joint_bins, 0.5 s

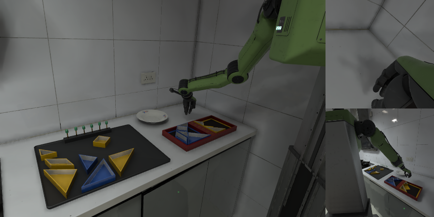R joints 4 38 59 -78 108, 321 -594 79, -2 -4 -100, -43 -90 5, 13, tips 15 33 124, 24 61 126, 6 61 125, -10 40 66. Torso joints 909. Base. Camera 386 594 550, 7 -93 -36, -99 -10 6

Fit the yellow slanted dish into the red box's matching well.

129 128 127 128 128 36 128 128 128 128 128 128 128 128 128 128 128 128 128 132 128 163
